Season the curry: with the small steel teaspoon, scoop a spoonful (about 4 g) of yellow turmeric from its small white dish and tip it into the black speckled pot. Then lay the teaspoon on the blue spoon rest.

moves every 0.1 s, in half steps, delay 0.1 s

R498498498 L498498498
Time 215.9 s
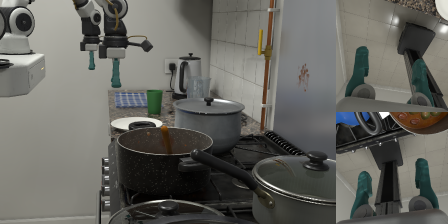C513 R470541521500600500515500401072e411438515 L428548666500600500515500401072e394441621

R493498486500502500500 L504502494500504498500
R486498471500508500500 L511508489498512496500
R479500455500512500500 L527520478496526494500
R473500444500516500500 L542530467496540492500
R470500436500518500500 L554540459493550490500
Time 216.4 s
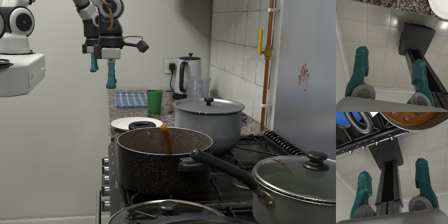C513 R467541515500600500509500400072e409437513 L432551663502600497502497400072e395442622

R468498430500520500500 L560544456491554488500
R466498428500520500500 L561546454491556486500
R463498424500522500500 L561546454491558485500
R461500420500522500500 L560544456491556486500
R461500418498522500500 L561544454491556486500
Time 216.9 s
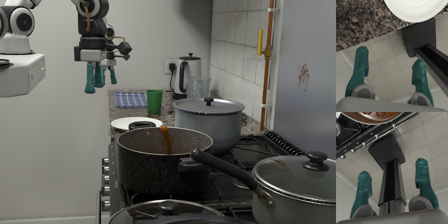C513 R458541494500600501488501401072e402435507 L450565651509599486449492415072e403452633

R461500418498524502500 L563546452491558486500
R463498420500524502500 L561546454491558486500
R465498422500522500500 L559546454491556486500
R465498422498520500500 L561546454491558485500
R466500428498520500500 L558542457491556485500
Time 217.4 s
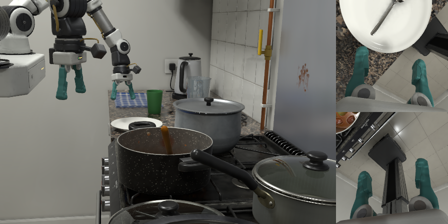C513 R448541474500600501469501405072e400435503 L466577639509596472412494453072e413467641

R468500436498518500500 L556540459491552486500
R473500444498516500500 L544534467493542490500
R477498449500514502500 L531524476498530492500
R484498465500510502500 L515512487500516494500
hold
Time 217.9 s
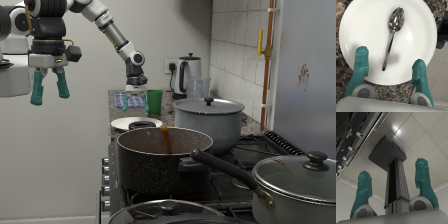C513 R442541460500600501456501410072e403435501 L477585631505594465401500485072e420480643

R496500496
L498498500500500500500
hold
L500498500500500500460
L500502498496500498460
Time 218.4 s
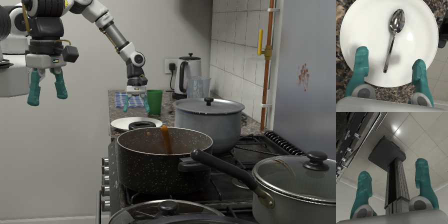C513 R442541460500600500456500410072e403435501 L477586631505593465401500485072e420480643

L500508494492500498460
L499518490486500497500
L499528486478500495467
L499534486476500495500
L499532488480498495500
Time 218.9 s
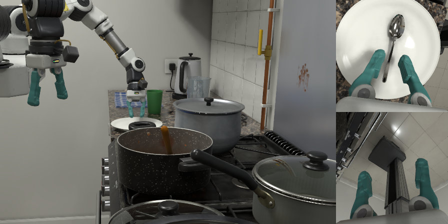C513 R442541460500600500456500410072e403435501 L477591628507587451401500485023e418490648

L499526490486498497500
L500518494
L498512498
L498508500
L498504500
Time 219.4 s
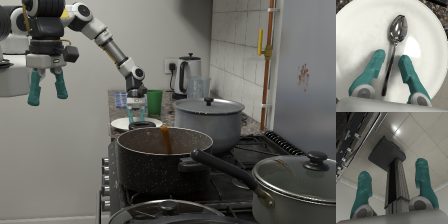C513 R442541460500600500456500410072e403435501 L477597627509584446401500485023e418497649

hold
hold
hold
hold
hold
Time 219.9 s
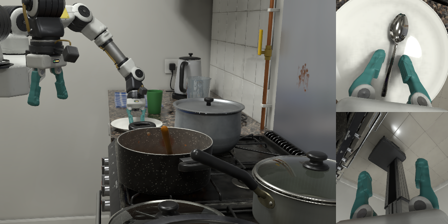C513 R442541460500600500456500410072e403435501 L477597627509584446401500485023e418497649

L496496498
hold
hold
L498498500500500500483
hold
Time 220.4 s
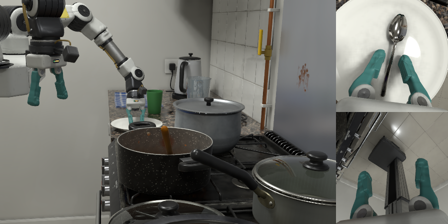C513 R442541460500600500456500410072e403435501 L477597627509584446401500485023e418496649

hold
hold
hold
hold
hold
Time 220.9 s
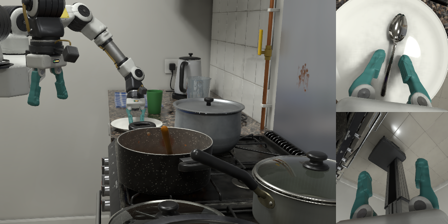C513 R442541460500600500456500410072e403435501 L477597627509584446401500485021e418496649

hold
hold
hold
L498498498500500500497
L498494498502500498500
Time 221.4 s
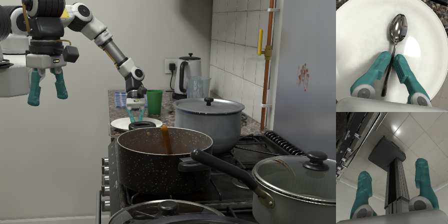C513 R442541460500600500456500410072e403435501 L477597627509584446401500485005e418496649

L498488498502500496500
L498480500505500490500
L498470500507502486500
L504462502511504481500
L512462503513506481500
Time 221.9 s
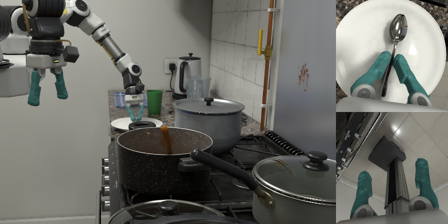C513 R442541460500600500456500410072e403435501 L477591627516586451402511486005e415489650

L523466509515510485500
L537472514519516491500
L549474517522522493500
L555476517524524493500
L555478517526524492500
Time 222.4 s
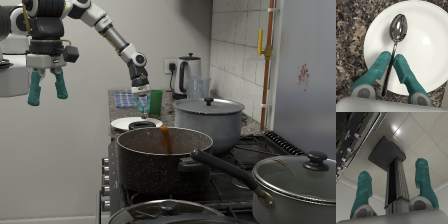C513 R442541460500600500456500410072e403435501 L488584631518591463402522505005e419484645

R496498498 L555478515525524490500
L553478513523524491500
L553478515523526489500
L551480513523526489500
L551480511521526489500
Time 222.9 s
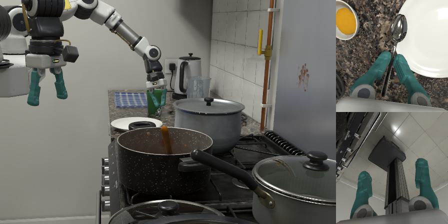C513 R442541460500600500456500410072e403435501 L501579635520595478408526529005e426485639

L549480509521524487500
L545480509519522487500
L537484508515518489500
L522490505510514493500
L510494501506508496500
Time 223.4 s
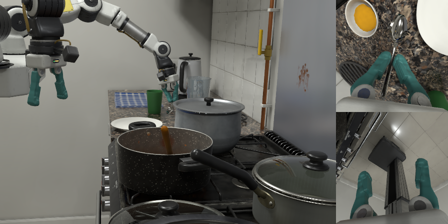C513 R442541459500600500456500410072e403435501 L513575637526596489419528552005e431488633

L504496500
hold
hold
L498498500500498498500
L504498498500498494500
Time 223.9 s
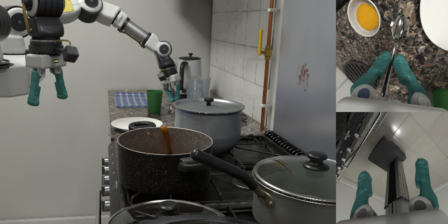C513 R442541460500600500456500410072e403435501 L514575637527596490420528553005e431488633

L510500497497498490500
L524502493493498480500
L535504490490498473500
L541506488490498467500
L545506487490496463500
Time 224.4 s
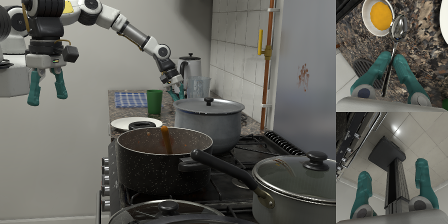C513 R442541460500600500456500410072e403435501 L521576635541590486425543550005e431490635

L545506485492496462500
L545504485494494462500
L545504483498494460500
L541506486500496460506
L533512488500498466500
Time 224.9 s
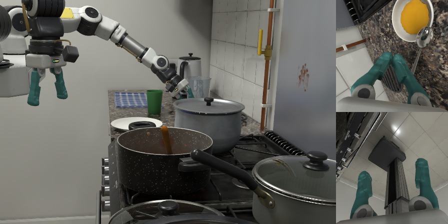C513 R442541459500600500456500410072e403435501 L534578631571568483444569545000e429502638

L518510493501500480500
hold
hold
hold
hold
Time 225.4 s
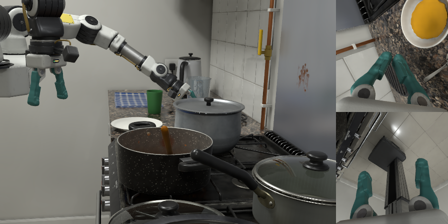C513 R442541460500600500456500410072e403435501 L536579630577562484450574545002e429508638

L498498500500500500532
L496498502504500504500
L494496504508498508500
L490494509515494513500
L487492513521492519500
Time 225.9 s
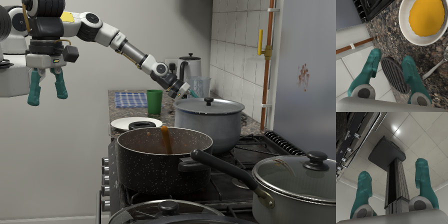C513 R442541460500600500456500410072e403435501 L536579631573567488445568548034e431502635

L487488519525492523500
L487486521527490524500
L485484523527490524500
L485484523527490524500
L485486523527488524500
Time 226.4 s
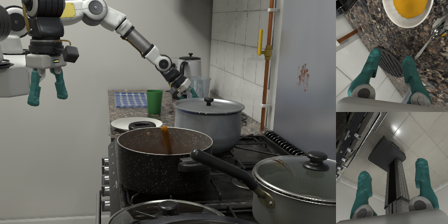C513 R442541459500600500456500410072e403435501 L532577636559580511430544556034e438490620

L485486521529488524500
L485484521529490524500
L485484519529490524500
L485486519527490524500
L485488517525492523500
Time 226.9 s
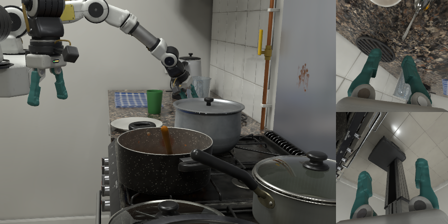C513 R442541459500600500456500410072e403435501 L530573641541585534420516557034e441490609

L487490515519494517500
L490492509513494511500
L492496504506496506500
hold
hold
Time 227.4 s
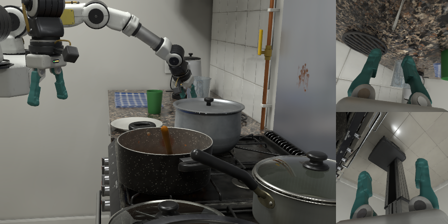C513 R442541459500600500456500410072e403435501 L528572644530584546416500554034e443494605

hold
hold
hold
L496500502
hold
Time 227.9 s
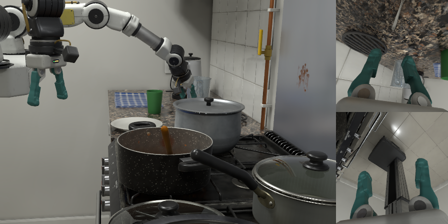C513 R442541459500600500456500410072e403435501 L528572644530584546416500554034e443494605

hold
hold
R498502500 L498502500
R498516500e502518500 L498516500e500522498
R498532500e500536500 L498532500e500538498
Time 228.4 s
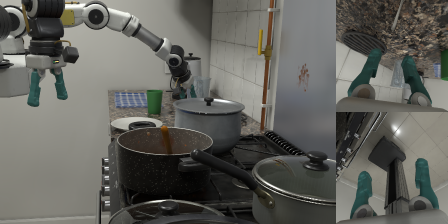C513 R442543459500600500456500410072e403436501 L528573644530584546416500554034e443495605

R498546502e502546500 L496546500e500550500
R498552502e512546499 L498550502e500554502
R498546500e508544500 L498546500e500552502
R498542500e504544500 L496544500e500548500
R496536500e496542500 L496536500e500542500
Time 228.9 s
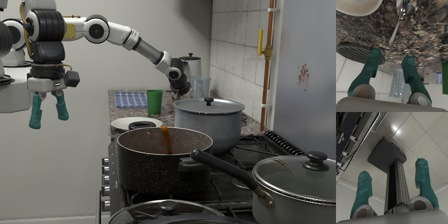C513 R442555459500600500456500410072e404448501 L528586644530584546416500554034e443508605

R496524502e488536503 L496522500e500532500
hold
R498500500
hold
R498500500
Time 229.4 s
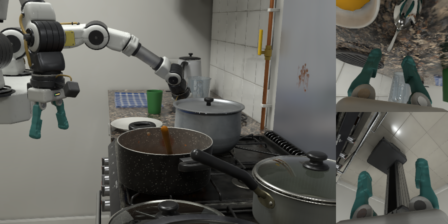C513 R442559459500600500456500410072e403453501 L527589644530584546416500554034e443511605

L498500500
L498504502500500500486
L500510502500502500500
L500520504
L502528506
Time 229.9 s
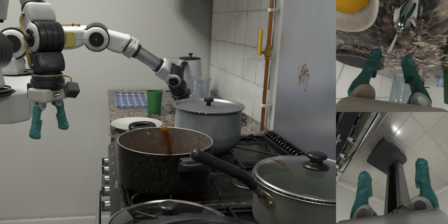C513 R442559459500600500456500410072e403453501 L528592644530584545416500555021e443514605

L502532504
L500526502500502500500
L498518500
L498510500
L498506500
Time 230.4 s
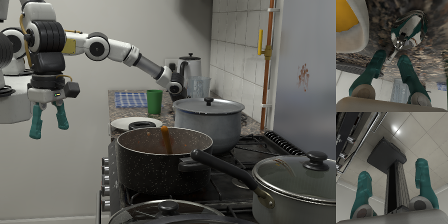C513 R442559459500600500456500410072e403453501 L529598645530584545417500556020e443522607

L498502500
hold
hold
L498500500500500500490
L498500500500500500490
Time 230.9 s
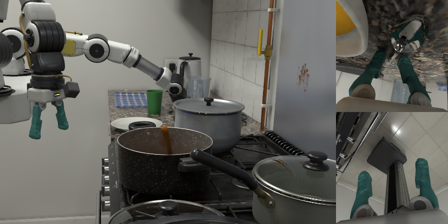C513 R442559459500600500456500410072e403453501 L529599645530584545417500556020e443522607

L496500500500500498490
hold
hold
L500498500500500500495
hold
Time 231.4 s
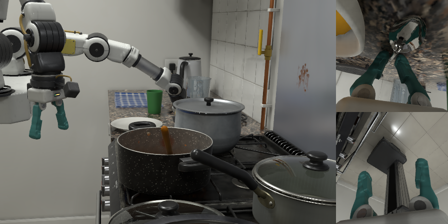C513 R442559459500600500456500410072e403453501 L528599645530584546417500556006e443522606

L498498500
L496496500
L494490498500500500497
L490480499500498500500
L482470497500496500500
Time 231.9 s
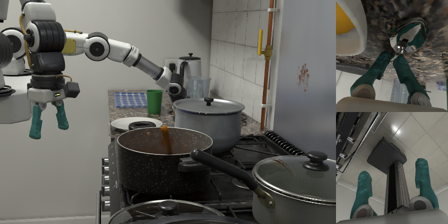C513 R442559459500600500456500410072e403453501 L528597645530584546417500555005e443519606

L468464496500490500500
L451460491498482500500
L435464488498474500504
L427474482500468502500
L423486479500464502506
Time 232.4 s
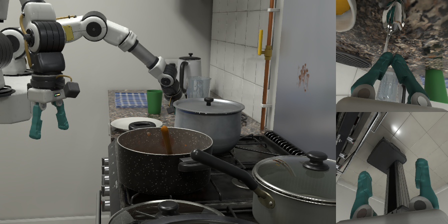C513 R442559459500600500456500410072e403453501 L515589642523584550408501540000e441500599

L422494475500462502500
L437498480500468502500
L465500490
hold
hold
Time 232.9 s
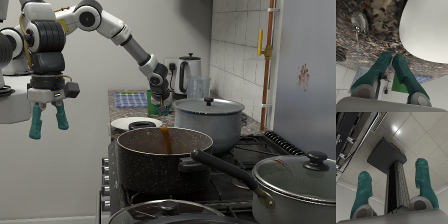C513 R442559459500600500456500410072e403453501 L503588638512584553402501521002e439495592

L510500505496504496500
L527500510493510490500
L543504517487518485500
L555506523483524479500
L564506524483526477500
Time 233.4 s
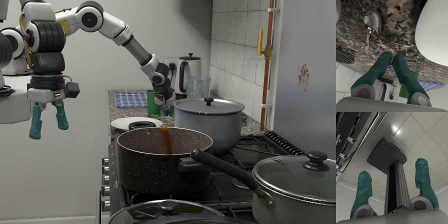C513 R442559459500600500456500410072e403453501 L510589641522586546405509529002e439496596

L566504524483526477500
L566504524481526477500
L564502524480526475500
L555506519485522479500
L543514513489516483500
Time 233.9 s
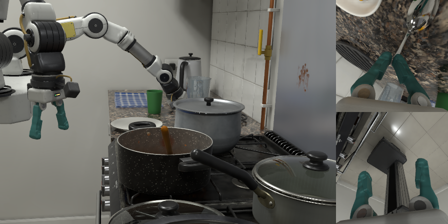C513 R442559460500600500456500410072e403453501 L529592647548585523418534547002e439506618

L526522506
L510528501
L496522500
L488514505498498498500
L483504511494490498500
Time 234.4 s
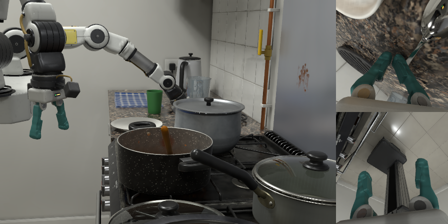C513 R442559459500600500456500410072e403453501 L532597648552583519421538548002e439514621

L477500511488482499500
L477498511484476497500
L477498509482470497500
L475500510480468499500
L473498510480468499500
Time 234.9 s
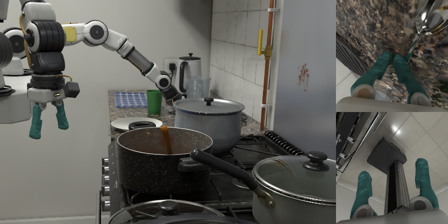C513 R442559459500600500456500410072e403453501 L526598651550585518414545523002e438510623

L472498506482468499500
L472498504482468499500
L472500502482468499500
L474498502482468499500
L474498500482468499500
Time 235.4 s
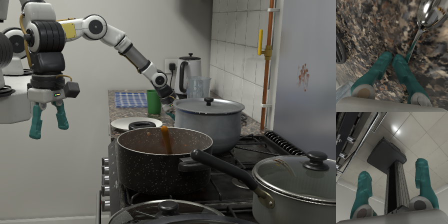C513 R442559459500600500456500410072e403453501 L519598652545587518413547489002e437505623

L474498498482468499500
L474500494482468499500
L476500493482468499500
L476500493482466501500
L477498491482468501500
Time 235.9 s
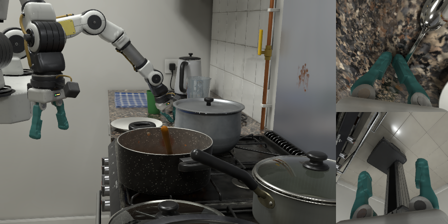C513 R442559459500600500456500410072e403453501 L513598651541590516422543456002e436500622

L477498489484470499500
L479498491486470499500
L486496493488476503500
L490490495490482505500
L494478498494490504500
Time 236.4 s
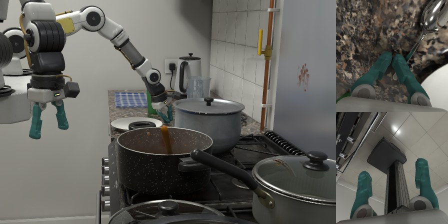C513 R442559459500600500456500410072e403453501 L509597649536592514435536433002e435497620

L496466500496498504500
L496462498
L494468496498500502500
L496482498
hold
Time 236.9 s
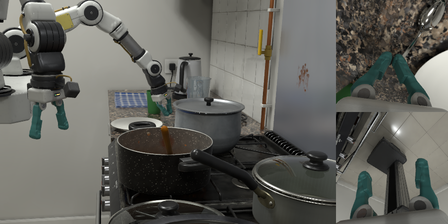C513 R442559459500600500456500410072e403453501 L508590648534593513435533432002e434492619

hold
L498498500
hold
hold
L498498498
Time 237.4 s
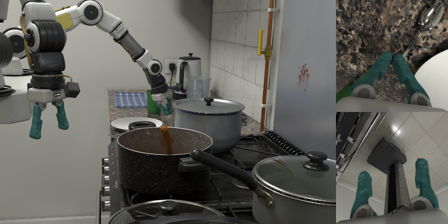C513 R442559459500600500456500410072e403453501 L508590649534593513435533432002e434492619

L498496498
hold
hold
hold
L500500496496502500524
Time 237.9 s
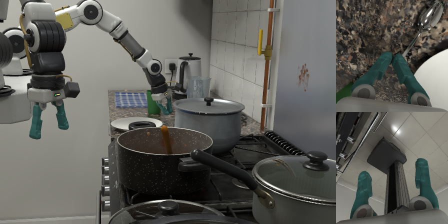C513 R442559459500600500456500410072e403453501 L508590648534593513435533432002e434492619

L500502494490506501500
L499502488482510499500
L499502486474512498500
L499502482470514498500
L499502482468516498500
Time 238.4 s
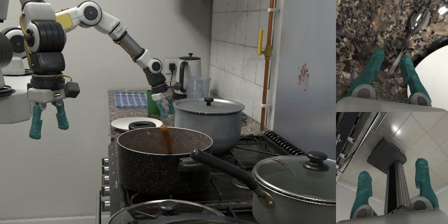C513 R442559459500600500456500410072e403453501 L508591645534594496430523433026e432494626

L499502480468518496500
L499504482468516496500
L499508484468516498500
L499510488470516498500
L500510492476512497500
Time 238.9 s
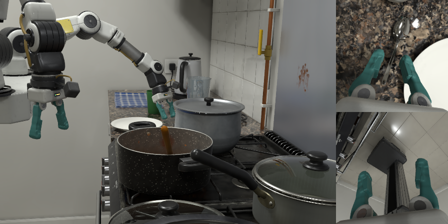C513 R442559460500600500456500410072e403453501 L509593641532587463420505441026e428507638

L498508496484508497500
hold
hold
L498498498
hold
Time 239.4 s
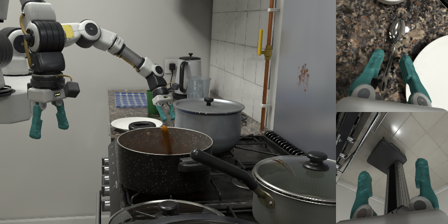C513 R442559460500600500456500410072e403453501 L509594640532584456418501443026e428512639

hold
hold
L498508498
L498516498500502500500
L498516498
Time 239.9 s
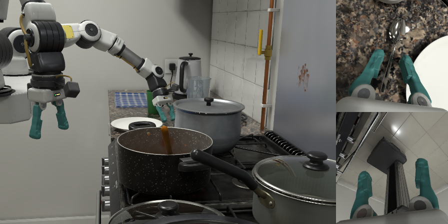C513 R442559460500600500456500410072e403453501 L509596640532584455417501444026e428513639

L498514498
L500510498
hold
L498502500
hold
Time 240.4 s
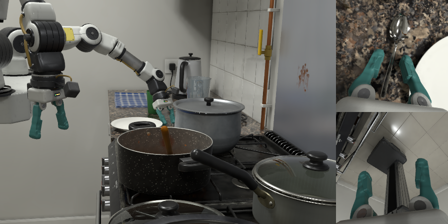C513 R442559460500600500456500410072e403453501 L509599640531584455417501444026e429516638

hold
hold
L498502500500500500474
hold
hold
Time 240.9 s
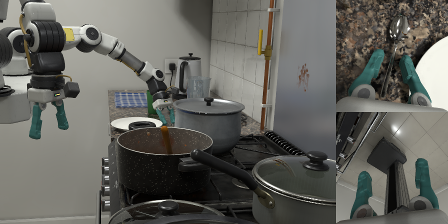C513 R442559459500600500456500410072e403453501 L509599640531584455417501444026e429516638

hold
hold
hold
hold
hold
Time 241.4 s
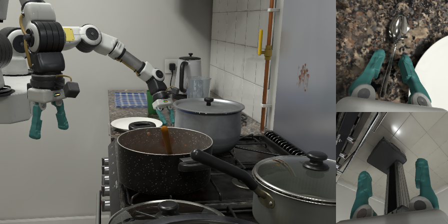C513 R442559459500600500456500410072e403453501 L509599640531584455417501444013e429516638

hold
hold
L498498498
hold
hold
